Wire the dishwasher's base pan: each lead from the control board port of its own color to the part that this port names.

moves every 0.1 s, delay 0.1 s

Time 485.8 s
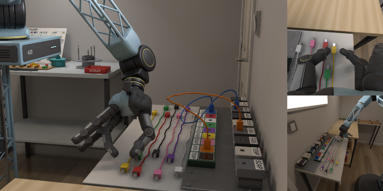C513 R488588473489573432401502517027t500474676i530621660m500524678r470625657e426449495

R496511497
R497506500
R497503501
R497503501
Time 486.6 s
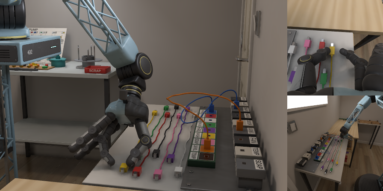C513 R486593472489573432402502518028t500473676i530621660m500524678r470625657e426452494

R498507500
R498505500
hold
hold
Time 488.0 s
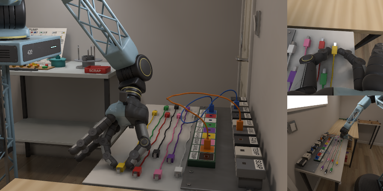C513 R487594472490573432402503518018t500476677i530620661m500517678r470625657e426453493

Rt500505498m500496498r500499501
Rt500510496i500501499m500489495r500495504
Rt500514494i500497502m500482491r500493506
R498501500t500515494i500494505m500482492r500492506
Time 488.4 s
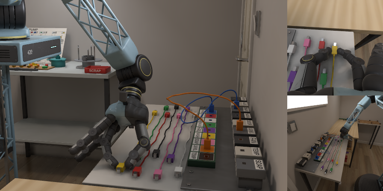C513 R487594472490573432402503518014t500478677i530620661m500515678r470624658e426453493

R498498500i500493505m500482492r500492506
R500490500502500501500i500495503r500492506e493494500
R503480500503500500500t500509497i500496503m500487495r500492505
R506468501505500499500t500506498i500493504m500492497r500492505
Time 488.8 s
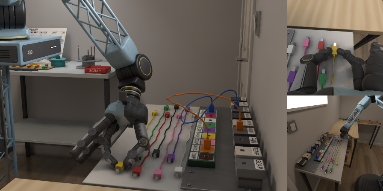C513 R486592472489573433402502518012t500479676i530611668m500515678r470614665e425452493

R510458501507500498500i500493504r500492505
R511450501509500498500t500507498i500497502m500491497r500492505e473464508
R512447501511500498500t500508497i500496502m500488495r500492504e470466508
R514446501512500498500t500509497i500496502m500486495r500492504e470469509
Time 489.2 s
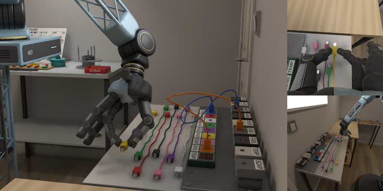C513 R490576473491579440402502518013t500479676i530604672m500516678r470605671e417439496

R515446502513500498500t500511496i500497501m500484493r500493504e472473509
R518449503513500498500t500512496i500497501m500482493r500495503e475480506
R521456504514500497500t500513495i500496501m500481491e481490501
R526466507516500497500i500495502e488502495
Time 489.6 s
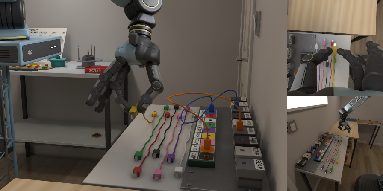C513 R496555474493589454402502518013t500479676i530601674m500515678r470596676e405428500

R531475510517500496500i500495502e495513489
R535482512518501496500m500481492
R537487513519501496500
R537490515520500496500
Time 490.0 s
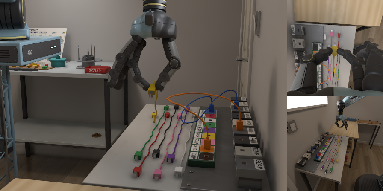C513 R508543479497597476402502519012t500480676i530595676m500515678r470595676e403432496

R534493517520500496500
R530496520519500496500
R526500524519500495500
R523503526519500495500
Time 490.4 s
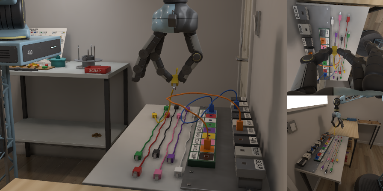C513 R522540486502600504402501520012t500480676i530595676m500515678r470595676e408444491

R521504527519500495500
R521505527520500496500
R521505528520500496500
R520510526518500496500
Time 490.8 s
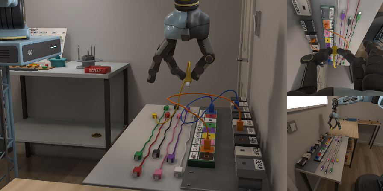C513 R531541498508595531402502521012t500480676i530595676m500515678r470595676e412458486

R519518523516500496500
R519528520515500496500
R519538517513500497500t500511496m500483493
R518546514510500498500t500510497m500484494r500499500
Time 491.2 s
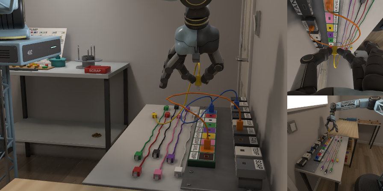C513 R540548508512585552402501521012t500480676i530595676m500515678r470595676e417474482

R516549512508500498500t500506498m500490496
R514547510507501498500m500492497
R511541507506501498500t500508497m500490496
R507533506t500509497m500487495
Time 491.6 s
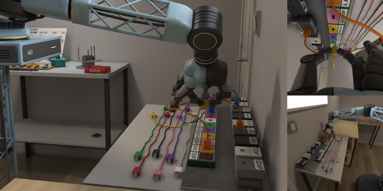C513 R547567514514577563402501521013t500479676i530595676m500516678r470594676e424493482

R503525503501500499500t500508497m500489496
R501516501t500507498m500490497
R500510500t500506498m500491497r500501500
R500506500500500500500
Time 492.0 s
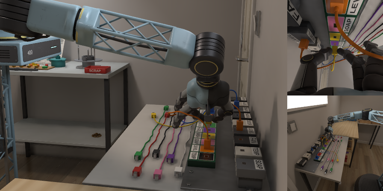C513 R549578515515574565402501521013t500479676i530595676m500516678r470594676e426502483

Ri500501500
hold
hold
hold
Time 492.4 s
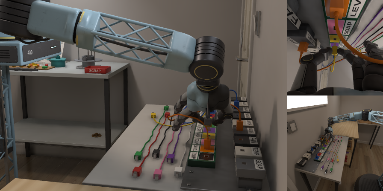C513 R549580515515574566402501521013t500480676i530595676m500516678r470595676e426503483

hold
R500502500
R501504500500500501500
R502506500500499502500
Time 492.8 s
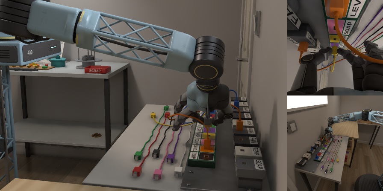C513 R549580515515574565402501521013t500480676i530596676m500516678r470595676e426503483

R502507500500499502500
R501507501
R500505500
R499504500
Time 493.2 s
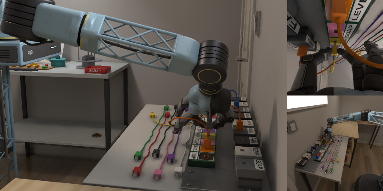C513 R549583515513574566402499520013t500480676i530596676m500516678r470595676e429504485

hold
R500501500
hold
hold
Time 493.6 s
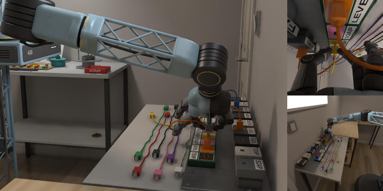C513 R549584515513574566402499520013t500480676i530596676m500516678r470595676e429505485

hold
R500501500
hold
R500502500
hold
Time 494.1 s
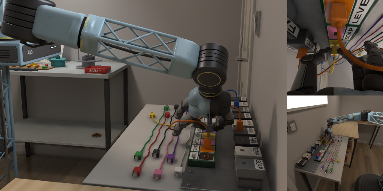C513 R549584515513574566402499520013t500480676i530596676m500516678r470595676e429505485

hold
hold
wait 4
R500501501
hold
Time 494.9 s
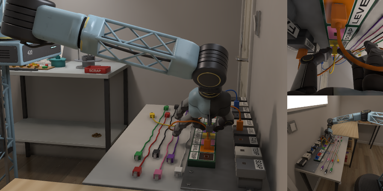C513 R549584515513574566402499520013t500480676i530596676m500516678r470595676e429505485

hold
R500501500t500507498m500490496
Rt500508497m500488495
Rt500509497i500499500m500486495
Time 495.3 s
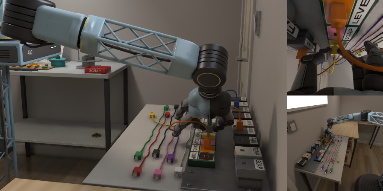C513 R549584515513574566402499520013t500480676i530596676m500516678r470595676e429505485

Rt500511496m500484494
Rt500514495m500480491
R500501500t500519492i500501500m500472486r500501499
R500502500
R500504500m500471486r500499500
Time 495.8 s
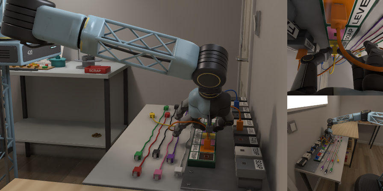C513 R549585515513574566402499520012t500480676i530595676m500516678r470595676e429506485

R500505501i500499500r500499500
R500506501
R500504501
hold
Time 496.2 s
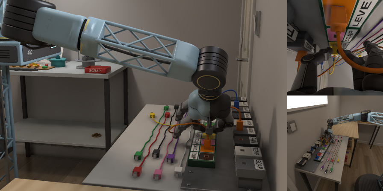C513 R549586515513574566402499520012t500481675i530595676m500516678r470594676e429506485

hold
R500503501
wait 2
Rt500516493i500503499m500474488r500503499
Rt500508497i500513493m500487494r500512494
Rt500498500i500521488m500501499r500522488
Rt500495500i500526483m500506500r500521487
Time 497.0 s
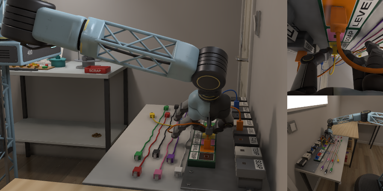C513 R549586515513574566402499520012t500480675i530601673m500516678r470601673e429506485

Rt500495501m500507501r500516489
Rt500496501i500511491m500506501r500512491
Rt500498500m500503500
Rm500501500
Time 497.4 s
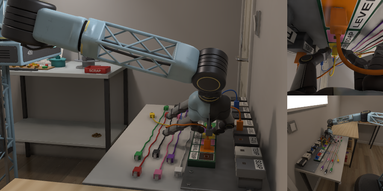C513 R549587515513574566402499520024t500476676i530624658m500523678r470622659e429507485

R500499501498500500500m500499500
R501497502494500501500
R501495503491500501500
R501495503490501501500
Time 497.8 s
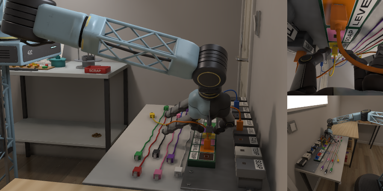C513 R550586516512578562402500520024t500475676i530625657m500522678r470625657e429504485

R500497502493501501500
R500498501496500500500
hold
hold
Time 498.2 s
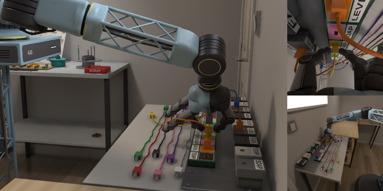C513 R550585516512583554402501521024t500475676i530625657m500522678r470625657e430498485

hold
R500500500
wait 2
Rt500503500m500497500
Rt500504500m500495500
Rt500504500m500495500
Rt500504500m500495500
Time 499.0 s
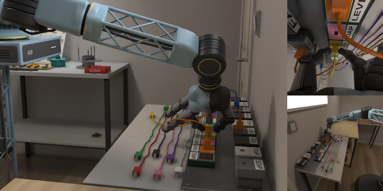C513 R550585516512583554402501521020t500477676i530625657m500520678r470625657e430497485

Rt500504500m500499500
Rt500501500m500498499
Rt500512495i500496503m500480491r500498502
Rt500523489i500493506m500463480r500494505
Rt500531483i500493506m500453470r500492507
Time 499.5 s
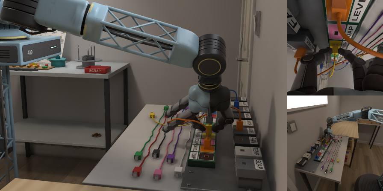C513 R550585516512583554402501521015t500480676i530625657m500518678r470625657e430497485

Ri500492506m500454471r500492506
R500500500i500492506r500492506
R500502500t500529485i500492506m500455472r500492506
R500504501i500492505r500492505
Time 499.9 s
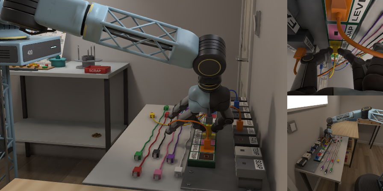C513 R550585516512583554402501521011t500482674i530615665m500516677r470615665e430498485

R500507501i500492505r500492505
R501510502i500492505r500493504
R501513502i500492505r500492504
R501513503i500492504r500493504
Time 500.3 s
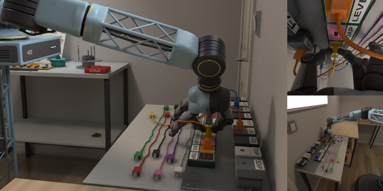C513 R550586516512583555402501521011t500482674i530607670m500516677r470607670e430498485

R500512503i500494503r500493503
R500513504i500495502r500494503
Ri500496502
hold
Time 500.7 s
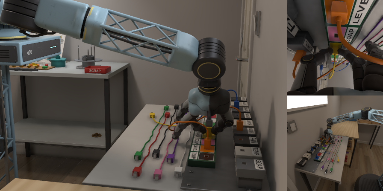C513 R550587516513583555402501521011t500482674i530598675m500516677r470598675e430499485

hold
hold
R500510503
R500508502
R500504501
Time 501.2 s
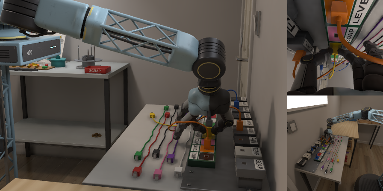C513 R550587516513583555402501521011t500482674i530595677m500516677r470595676e430499485

R500501501
R500500501
R500500501
hold
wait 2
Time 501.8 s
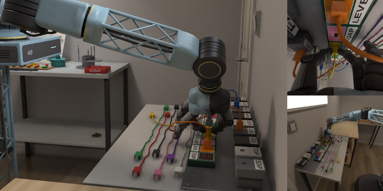C513 R550587516512583555402501521011t500482674i530595677m500516677r470595676e430499485

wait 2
R500500500t500515494m500475489
R500499500t500501500m500499500
Rt500499500m500500501
Rm500500499
Rt500500499m500500499
Rt500500499m500500499
Rt500496499i500502499m500504499r500502499
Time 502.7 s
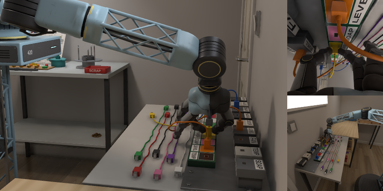C513 R550586516512583554402501521016t500479675i530595677m500519677r470595676e430498485

Rt500493500i500516492m500506500r500515492
Rt500493501i500522487m500507500r500517491
Rt500496501i500522486m500504501r500516490
R500499499t500499501i500515488m500501501r500514490
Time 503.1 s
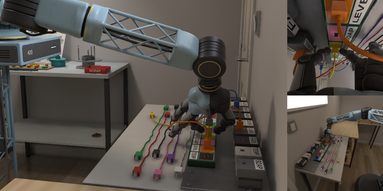C513 R550586516512583554402501521028t500474675i530611668m500524677r470609669e430498485

R500497498i500510492r500511492
R499493496r500510492
R499487494i500505496
R498479492r500503497
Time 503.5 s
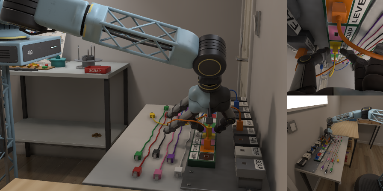C513 R549585515512583554402501521028t500473675i530622659m500525678r470622660e430498485

R498471490i500502498r500503497
R498464491r500503497
R498458494r500504496
R496454500i500503497
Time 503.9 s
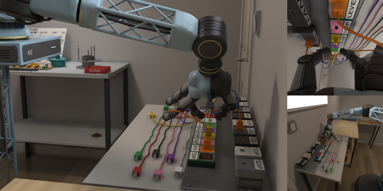C513 R549574512513583554402501521028t500473675i530623659m500525678r470622660e428492484

R494451508500499500500
R490453517500498501500i500504496r500503497
R487459526499497501500i500505495
R482468534499497501500
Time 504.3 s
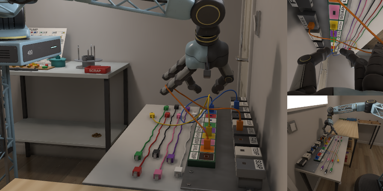C513 R546555514512583554402501520028t500473675i530620661m500525678r470622660e424480484

R478477541499497501500
R474485546500497502500i500515486r500503497
R471490552500498503500i500522480
R468492556500500505500i500530474
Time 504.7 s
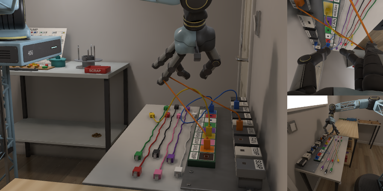C513 R540546528511584553401505512028t500473675i530603673m500525678r470621661e417472483

R466491560500502507500i500536469r500503497
R471497553498502506500i500514487
R476505547499499504500i500503497
R476510545500498502500i500499501r500503497
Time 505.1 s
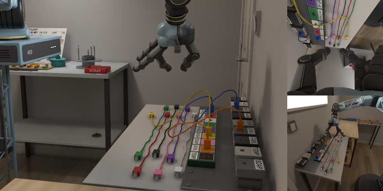C513 R526545553506585552400502508028t500473676i530627654m500525678r470619662e413464484

R477516543500497501500
R480527537499497501500r500506495
R484537532499497501500i500501499r500507494
R485543530499497500500
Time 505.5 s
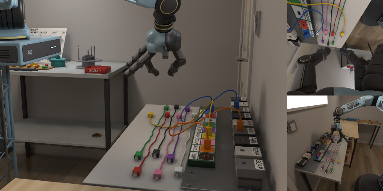C513 R517553570503586551400501504028t500473675i530624657m500525678r470620662e414461485

R485545530499496500500
R486544527
R488543524499497500500
R490539518
